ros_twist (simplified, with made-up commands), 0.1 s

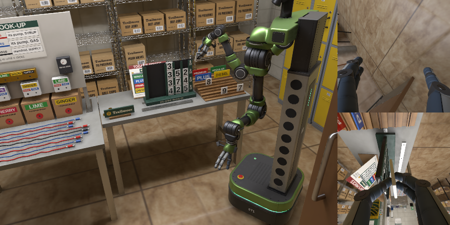R 652 -61 1087, 31 48 -82, -87 49 -4, 2, tips 0 -10 145, 12 8 147, -12 9 147. L 86 562 693, 1 59 -81, -2 -81 -59, 126, tips 0 75 145, 12 -74 147, -12 -74 147. Base. Camera -478 1674 1760, 56 -66 -49, -78 -62 -6

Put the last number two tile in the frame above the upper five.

right_twist: {linear: {x: 0.157, y: 0.217, z: 0.054}, angular: {x: -0.18, y: 0.26, z: -0.14}}
right_gripper: {position: 0.000}
right_thumb: {thumb_x: 0.000, thumb_y: 0.000, thumb_z: 0.000}
right_index: {index_x: 0.000, index_y: 0.000, index_z: 0.000}
right_middle: {middle_x: 0.000, middle_y: 0.000, middle_z: 0.000}
left_twist: {linear: {x: 0.000, y: 0.000, z: 0.000}, angular: {x: 0.00, y: 0.00, z: 0.00}}
left_gripper: {position: 0.126}
left_thumb: {thumb_x: 0.000, thumb_y: 0.000, thumb_z: 0.000}
left_index: {index_x: 0.000, index_y: 0.000, index_z: 0.000}
left_middle: {middle_x: 0.000, middle_y: 0.000, middle_z: 0.000}
cmd_vel: {linear: {x: 0.000, y: 0.000}, angular: {z: 0.00}}
